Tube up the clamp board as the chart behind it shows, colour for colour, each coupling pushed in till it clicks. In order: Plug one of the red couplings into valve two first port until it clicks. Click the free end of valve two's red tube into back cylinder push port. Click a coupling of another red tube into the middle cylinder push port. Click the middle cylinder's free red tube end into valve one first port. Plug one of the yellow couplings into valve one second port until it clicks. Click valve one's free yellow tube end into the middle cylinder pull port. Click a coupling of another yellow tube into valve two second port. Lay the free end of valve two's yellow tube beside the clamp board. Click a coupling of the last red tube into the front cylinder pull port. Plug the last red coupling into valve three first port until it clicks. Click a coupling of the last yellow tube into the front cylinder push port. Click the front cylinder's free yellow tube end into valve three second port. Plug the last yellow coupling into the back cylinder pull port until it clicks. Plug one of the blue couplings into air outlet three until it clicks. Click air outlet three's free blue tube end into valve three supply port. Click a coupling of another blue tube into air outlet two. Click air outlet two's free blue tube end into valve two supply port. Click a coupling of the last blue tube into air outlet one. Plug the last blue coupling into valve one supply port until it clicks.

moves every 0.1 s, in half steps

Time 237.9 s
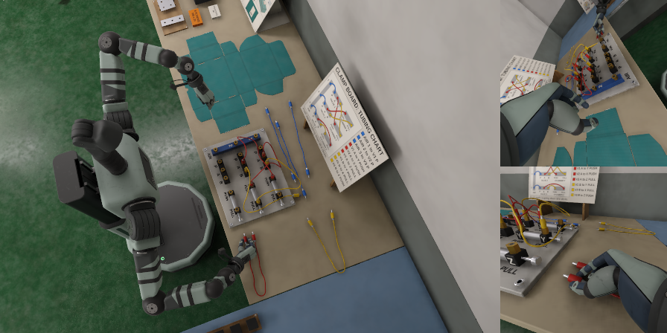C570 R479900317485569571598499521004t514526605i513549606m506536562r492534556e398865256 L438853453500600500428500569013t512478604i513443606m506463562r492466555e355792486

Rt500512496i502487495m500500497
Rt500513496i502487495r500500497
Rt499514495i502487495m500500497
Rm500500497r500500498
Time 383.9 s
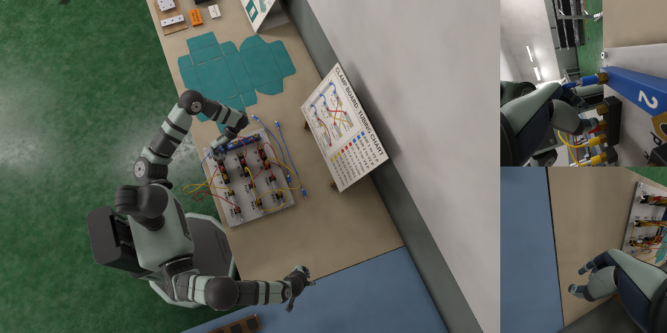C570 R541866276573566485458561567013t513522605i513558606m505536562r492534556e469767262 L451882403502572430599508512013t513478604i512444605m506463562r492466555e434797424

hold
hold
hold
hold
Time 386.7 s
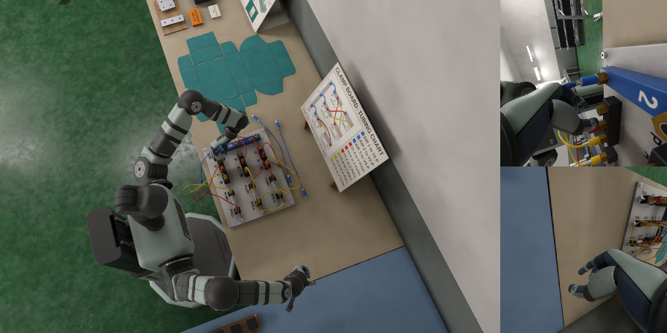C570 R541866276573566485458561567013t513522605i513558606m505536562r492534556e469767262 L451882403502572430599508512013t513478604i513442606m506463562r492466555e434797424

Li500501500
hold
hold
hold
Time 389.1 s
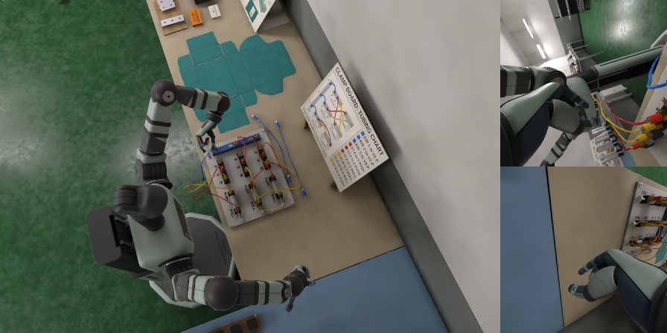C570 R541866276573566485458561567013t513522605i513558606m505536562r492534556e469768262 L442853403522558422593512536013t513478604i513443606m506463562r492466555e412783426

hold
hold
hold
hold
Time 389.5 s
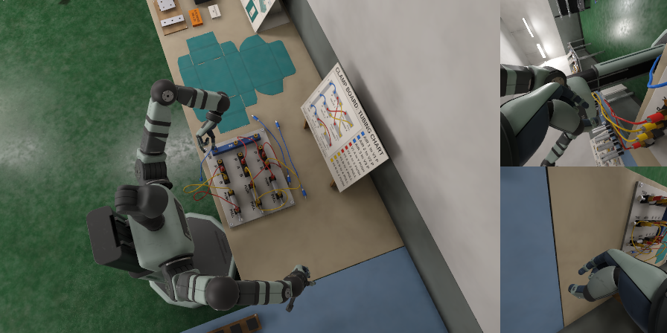C570 R541866276573566485458561567013t513522605i513558606m505536562r492534556e469768262 L443853403522558422593512536013t513478604i513443606m506463562r492466555e412783426

L497498499 B497500500
B486501500
B471502500
B462502500
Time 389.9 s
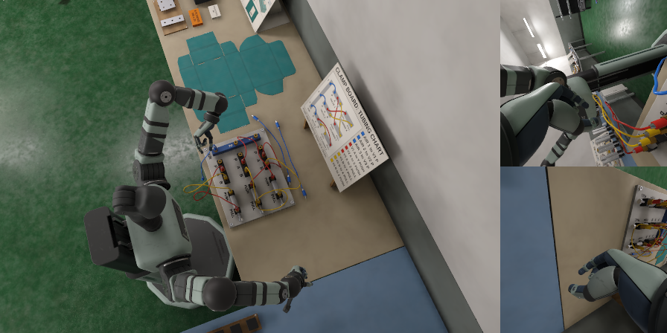C570 R539867275573567485457561566013t513522605i513558606m505536562r492534556e463767260 L440853402522558422593513536013t513478604i513443606m506463562r492466555e406782424

B462502500
B472502500
hold
hold
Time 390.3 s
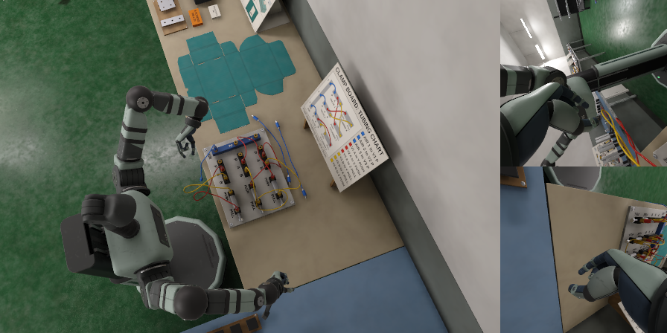C570 R522865270574566486458562567013t513522605i513558606m505536562r492534556e452768257 L423852397523558422593511536013t513478604i513443606m506463562r492466555e395783421

hold
hold
hold
hold
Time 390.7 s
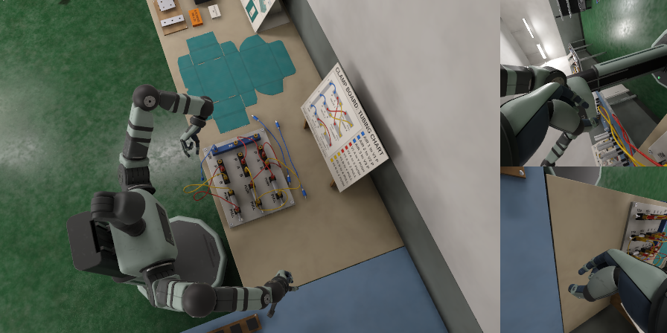C570 R526866271573567485457561566013t513522605i513558606m505536562r492534556e452767257 L427853398522558422593513536013t513479604i513443606m506463562r492466555e396782421

L493498497500500500500
hold
hold
hold
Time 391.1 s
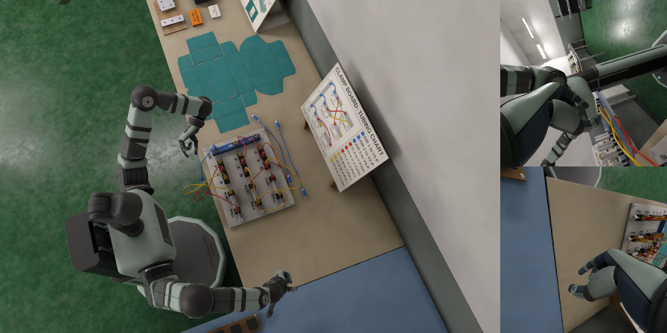C570 R525866271573567485458561567013t513522605i513558606m505536562r492534556e452768257 L426853398522558422593513536013t513478604i513443606m506463562r492466555e396782421

L479488497499488498500
L463482495496474498500e383548562
L459492496496470498500e357588574
L463510495497470499500e368618562
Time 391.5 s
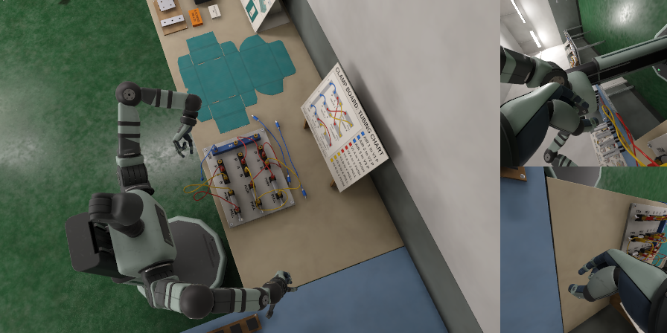C570 R524866271573566486458561567013t513522605i513558606m505536562r492534556e452767257 L420851397535557425586512549013t513479604i513443606m506463562r492466555e375793431

L485530491499470503500
L507544486503470505500
L514536488503476505500
L506516494501488504500
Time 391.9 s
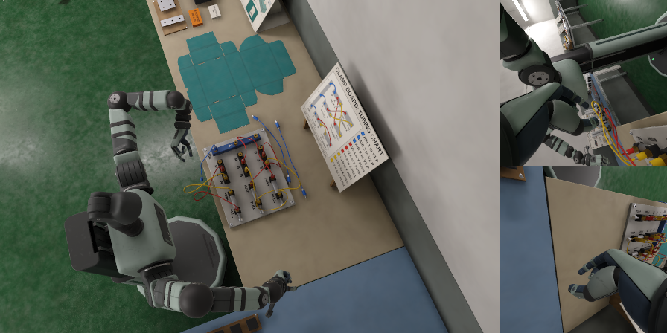C570 R524866271573566485458561566013t513522605i513558606m505536562r492534556e453768257 L420858396548558435574513566013t513479604i513443606m506463562r492466555e358823438

hold
hold
hold
hold
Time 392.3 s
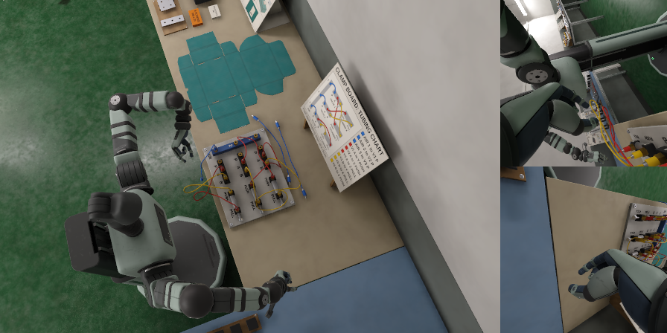C570 R524866271573566485458561567013t513522605i513558606m505536562r492534556e452768257 L420859396548559435573514567013t513479604i513443606m506463562r492466555e358824438

L499504498500498500500
hold
L498500497
hold
hold
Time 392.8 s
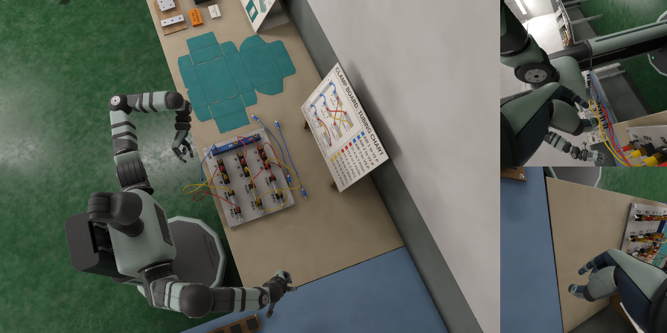C570 R524866271573566485458561567013t513522605i513558606m505536562r492534556e452768257 L421859396549559436572514568013t513479604i513443606m506463562r492466555e358826438

hold
hold
L494526499
L490554499
L488566500
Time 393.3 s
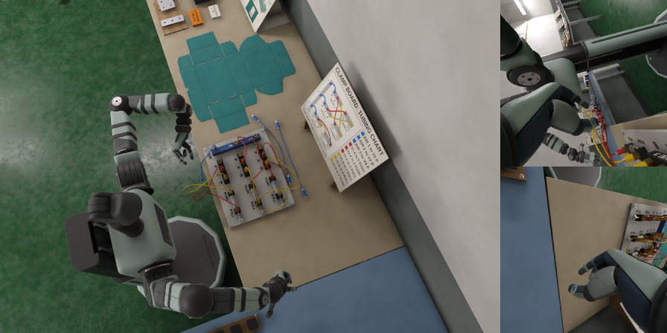C570 R524866271573566485458561567013t513522605i513558606m505536562r492534556e452768257 L420867396549559436572514568013t513479604i513443606m506463562r492466555e358828439

L487564499502498499500
L483564497504494499500e482534495
L479566497506488501500e471540493
L475572498507484503500e462540486
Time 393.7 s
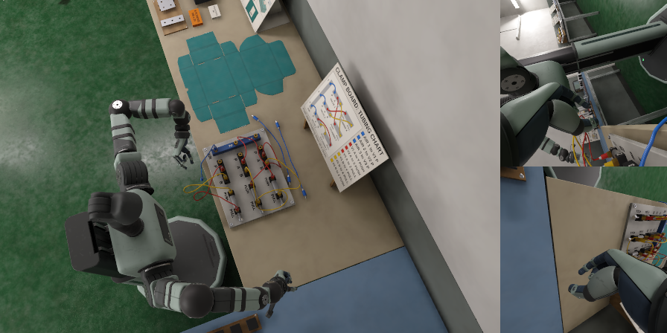C570 R524866271573566485458561567013t513522605i513558606m505536562r492534556e452767257 L417882396553560440568513572013t513479604i513443606m506463562r492466555e354835437

L476570496504484502500e466536484
L478566495504486502500e470520484
L479566497507484503500e470510486
L481562500508478502500e462516482
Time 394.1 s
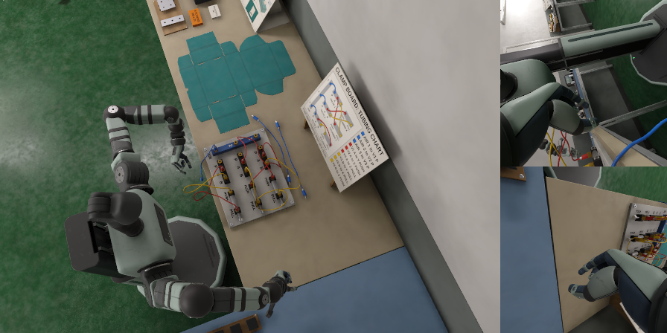C570 R524866271573566485458561567013t513522605i513558606m505536562r492534556e453767257 L413897396558563449558511580013t513479604i513443606m506463562r492466555e347840434

L485560503509474503500
L488560503509472503500
L488558503509470503500
L488558503509470503500
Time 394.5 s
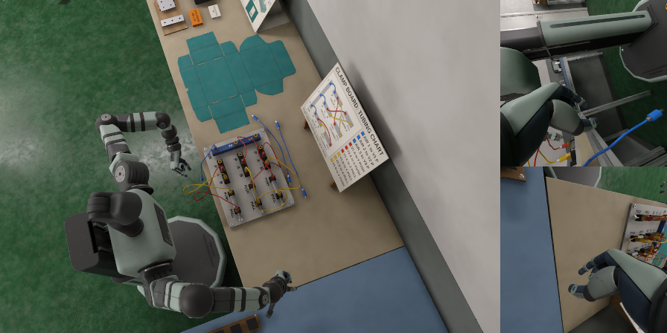C570 R524866271573566485458561567013t513522605i513558606m505536562r492534556e453767257 L411910398566567467539507592013t513479604i513443606m506463562r492466555e337846428

L489558502509472503500
L495564503508474502500
L502566503508476502500
L505568504508478502500
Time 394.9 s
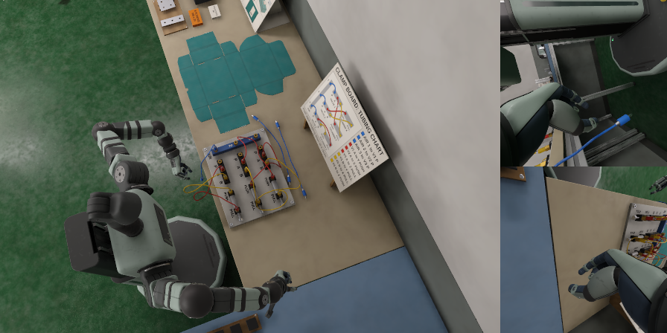C570 R524866271573566485458561567013t513522605i513558606m505536562r492534556e453767257 L410925400570570484520502598013t513479604i513443606m506463562r492466555e332852422

L505566504507480503500
L503540501504488502500
hold
hold
L499498498
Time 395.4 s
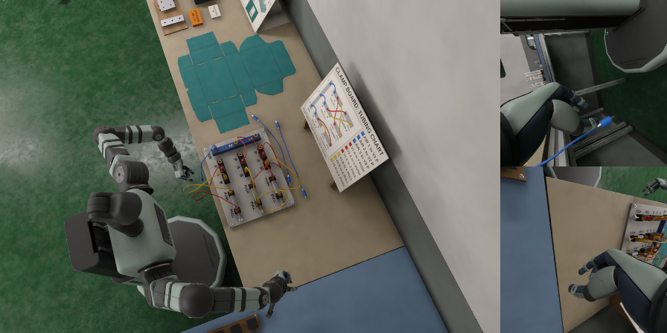C570 R524866271573566485458561567013t513522605i513558606m505536562r492534556e453767257 L411932401570571491513500599013t513479604i513443606m506463562r492466555e332857419

L500500500
L508510502497500507500
L516520502496500512500
L523524502494500516500
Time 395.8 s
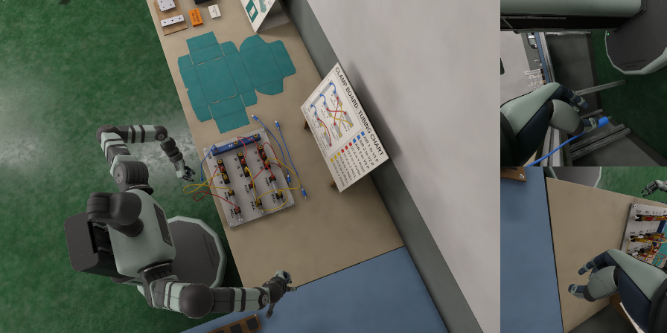C570 R524866271573566485458561567013t513522605i513558606m505536562r492534556e453767257 L413934401567574490513502599013t513478604i513443606m506463562r492466555e336858422

L525524502494500516500
L529518500496500512500
L531512496
L527508494
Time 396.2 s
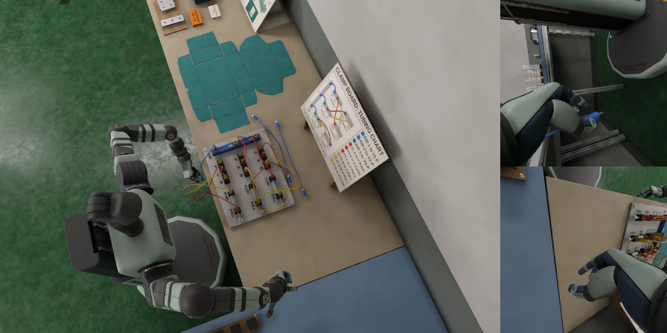C570 R524866271573566485458561567013t513522605i513558606m505536562r492534556e453767257 L419939401560579487513507599013t513479604i513443606m506463562r492466555e345863424

L523504495
L512500497
hold
hold
L497500499t500498500i500503500
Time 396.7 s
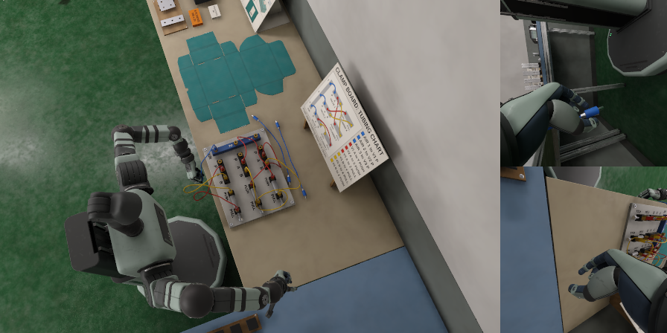C570 R524866271573566485458561567013t513522605i513558606m505536562r492534556e453767257 L422940401560579487512507599013t513479604i513443606m506463562r492466555e347865424

L497502499t500495500i500506500
Li500507500
Lt500496500i501507500
Lt500496500i501507500
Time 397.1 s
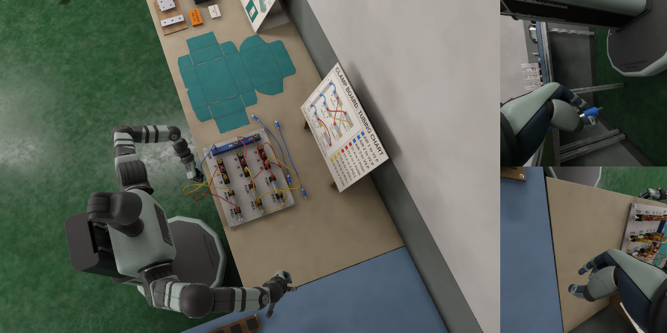C570 R524866271573566485458561567013t513522605i513558606m505536562r492534556e453767257 L422940401560579487512506599006t513474604i513448606m506463562r492466555e347865424

Lt500498500
Lt500495499i501506498
Lt501490497i502510496m500500498r500500498
Lt501486495i502513494m500500497
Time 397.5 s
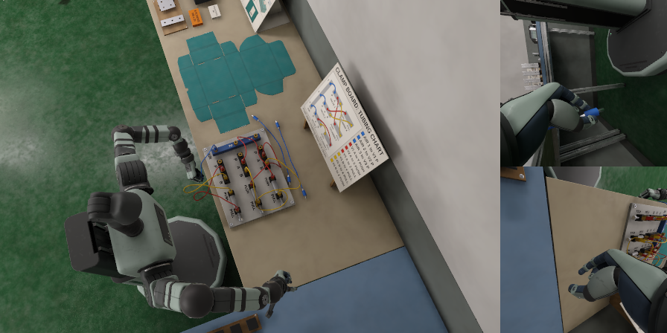C570 R524866271573566485458561567013t513522605i513558606m505536562r492534556e453767257 L422940401560579487512506599004t513474605i514452606m506463562r492466555e347865424

Lr500500497
Lt501486495i502514495m500500497
Lm500500497r500500498
L496496498t502486496r500500498
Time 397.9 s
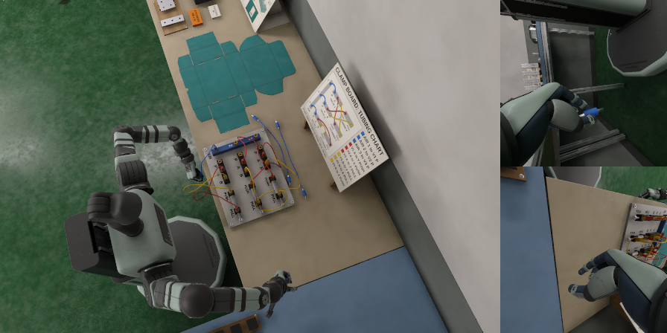C570 R524866271573566485458561567013t513522605i513558606m505536562r492534556e453767257 L422940401560579487512506599003t513473604i514452606m506463558r492466552e347865424

L481482496
L464466492m500500497r500500498
L457460492e456462498
L458458494r500500498e458466494
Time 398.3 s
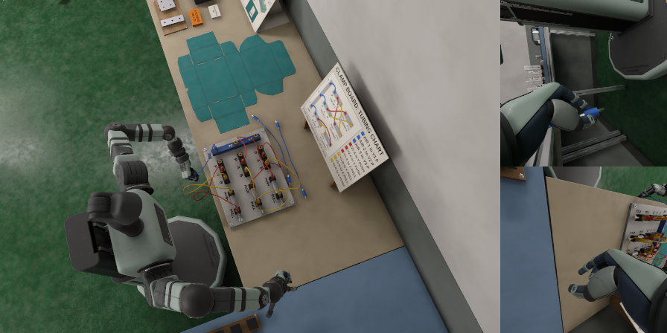C570 R524866271573566485458561567013t513522605i513558606m505536562r492534556e453768257 L416934400560579487513506599003t513473604i514452606m506463555r492466550e340859424

L469444496499510498500m500500498r500499498e475462502
L483430499499520496500
L488424500499524496500
L490424499499524496500
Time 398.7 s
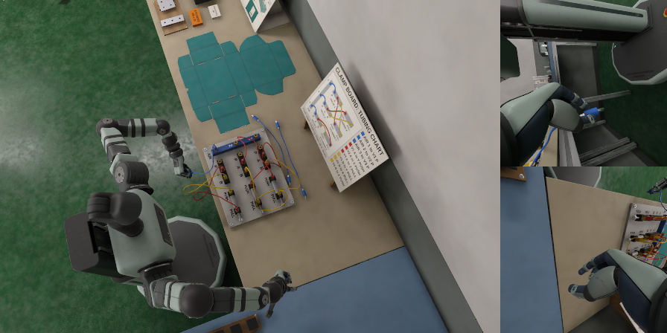C570 R524866271573566485458561567013t513522605i513558606m505536562r492534556e453768257 L411920399560578480525506597003t513473604i514452606m506463553r492465548e336850426

L496430498499526496500t503487496m500499499r500499499
L504436495500528493500
L508438495500528493500
L510440493498528494500
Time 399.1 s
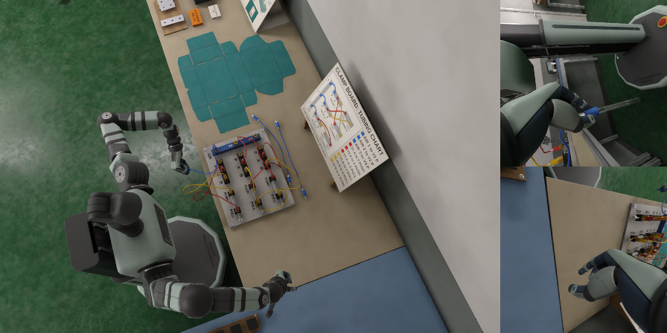C570 R524866271573566485458561567013t513522605i513558606m505536562r492534556e453768257 L411906398558575468544504590004t514473604i514452606m506462552r492464547e340845430

L510440493499530496500
L511436495499530496500
L519428497498528494500
L531420499500528493500
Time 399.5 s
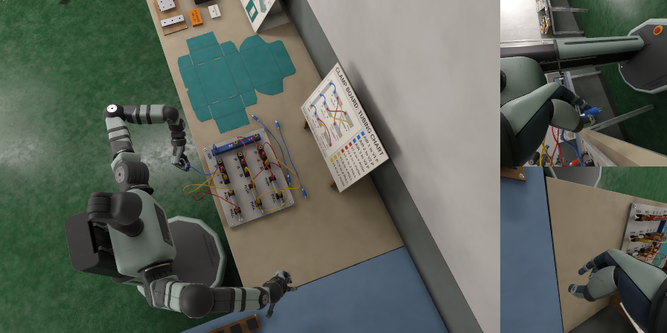C570 R524866271573566485458561567013t513522605i513558606m505536562r492534556e453768257 L414892397552573456563503578004t514473604i514452606m506462552r492464547e349837435

L536416500500530493500
L536418500498528494500
L535434503499516496500
L536450508
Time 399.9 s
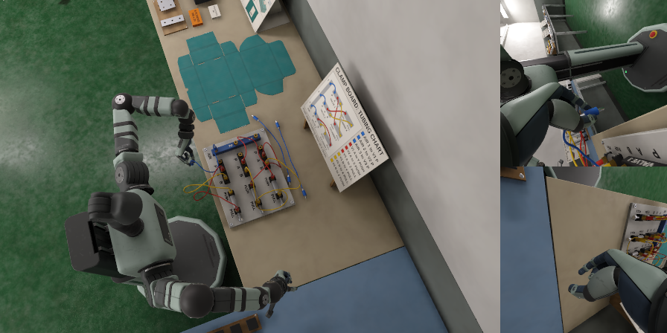C570 R525866271573566485458561567013t513522605i513558606m505536562r492534556e453767257 L422875397546571447576500565004t514473604i514452606m506462552r492464547e362825439

L537458509500500500500
L536464508
L524476504
hold
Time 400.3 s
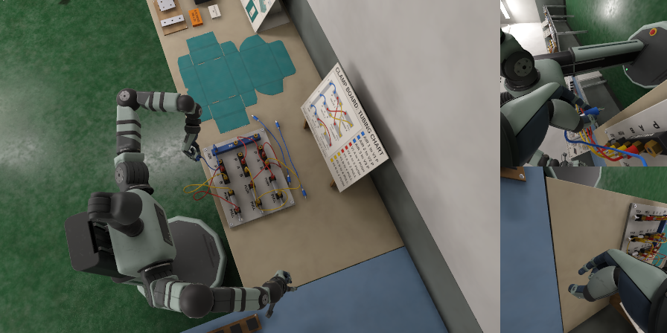C570 R524866271573566485458561567013t513522605i513558606m505536562r492534556e453767257 L429867399545571447576500565004t514473604i514452606m506462552r492464547e368818440

hold
hold
hold
hold
hold
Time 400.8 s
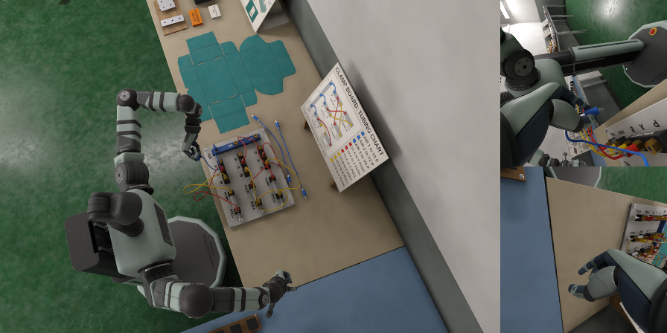C570 R524866271573566485458561567013t513522605i513558606m505536562r492534556e452767257 L429867399546571447576500565004t514473604i514452606m506462552r492464547e368818440

L504484499e505480497
L514468500497500499500e517468494
L537464502496500501500e538454492
L557474506495500503500e560448489
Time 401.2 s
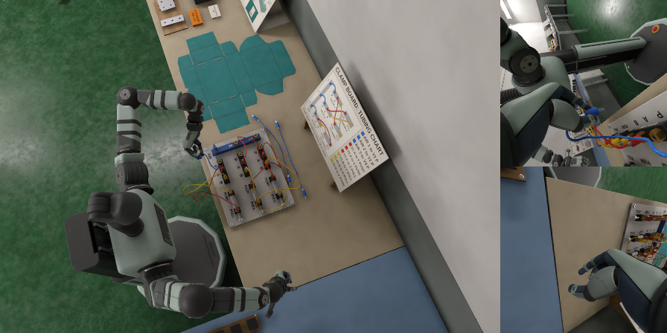C570 R524865271573566485458562567013t513522605i513558606m505536562r492534556e452767257 L433862399545570445576501565004t514473604i514452606m506462552r492464547e372812439

L566506510497502502500
L565536508497502502500
L548550504498504501500
L528552503502504499500
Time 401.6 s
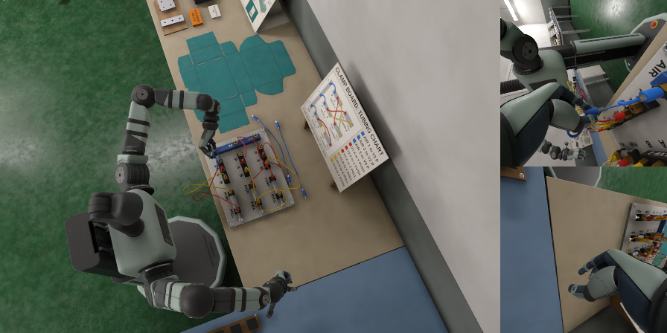C570 R525866271573566485458561567013t513522605i513558606m505536562r492534556e452768257 L447868401542570442578505563004t514473604i514452606m506462552r492464547e388807436

L516546502
L507532500
L502516499502500499500
hold
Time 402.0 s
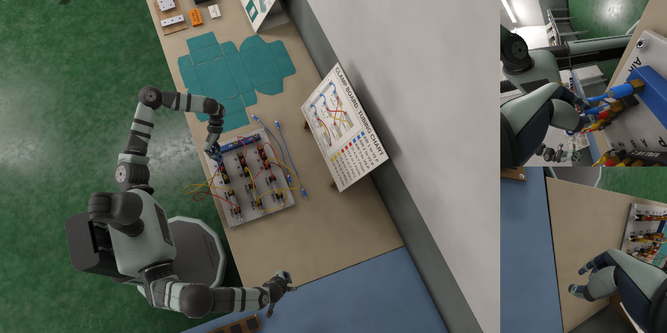C570 R524866271573566485458561567013t513522605i513558606m505536562r492534556e452767257 L449875401542570442578504562004t514473604i514452606m506462552r492464547e392809436

L499500498
hold
hold
L500506500499500498500
L501512502497500499500
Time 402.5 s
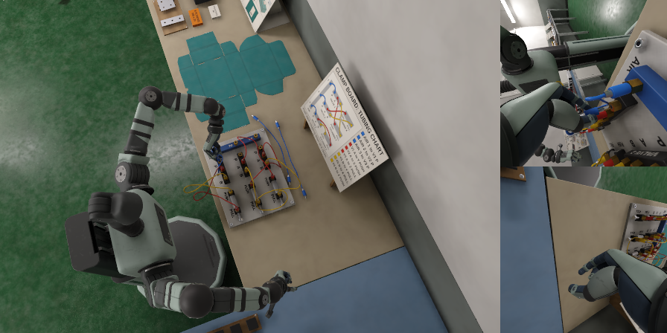C570 R524866271573566485458561567013t513522605i513558606m505536562r492534556e452767257 L450876401543570443578503562004t514473604i514452606m506462552r492464547e392810436

L501514502
L500512500
L499510498
L498508497
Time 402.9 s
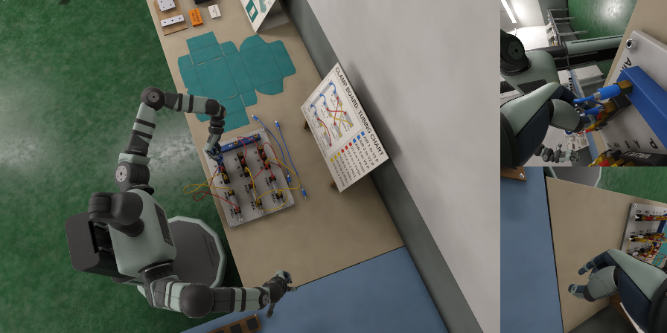C570 R524866271573566485458561567013t513522605i513558606m505536562r492534556e452767257 L450879402542569442578504562004t514473604i514452606m506462552r492464547e394811436

L499506498
L499504498
L499504498
hold
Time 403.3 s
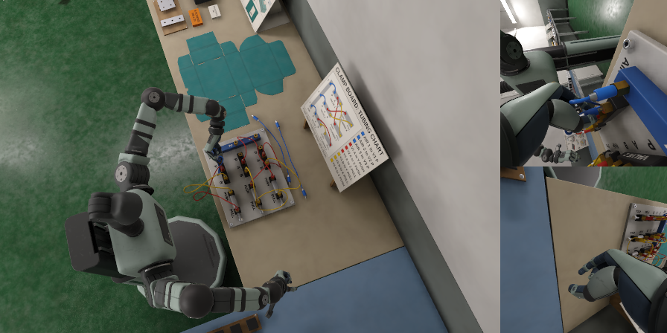C570 R524866271573566485458561567013t513522605i513558606m505536562r492534556e452767257 L450880402542569442578504562004t513473604i514452606m506462552r492464547e394812436

hold
L498504501500510500500t503483494i502516493
L499506503500520500500t504476490i504523489m500500501
L502506503500522500500t503476490i505525488
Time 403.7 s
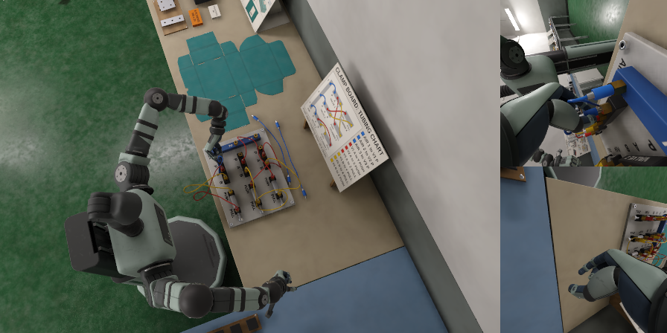C570 R524866271573566485458561567013t513522605i513558606m505536562r492534556e452767257 L450880402538569439583504556003t512472604i513452606m506462552r492464547e399809434

L502508503500522500500
L502510503500524500500
L502512503500522500500
L501510502502512499500
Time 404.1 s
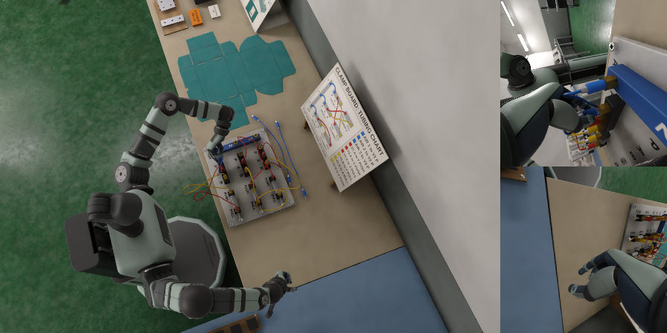C570 R524866270573566485458561567013t513522605i513558606m505536562r492534556e452768257 L450881402527569433591504542002t511471604i513451606m506462553r492464547e411805427

L501506502502504499500
hold
hold
L500502500t503483494i504520492
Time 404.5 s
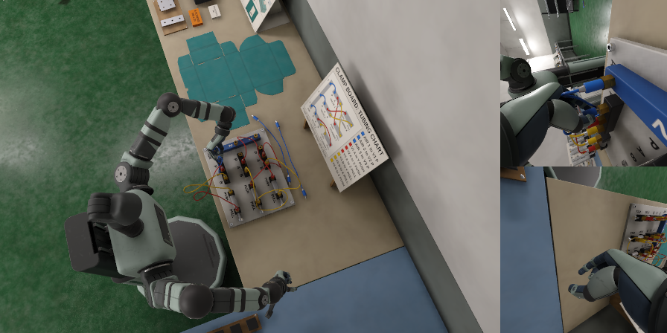C570 R524866271573566485458561567013t513522605i513558606m505536562r492534556e452768257 L450882402526569432592504540002t511471604i513451606m506462553r492464547e412805426

L499500498501500497500t501494498i501507498
L498494497508500487500t500501500i500499500
L495484496520500475500
L492472495533500462500t499501500
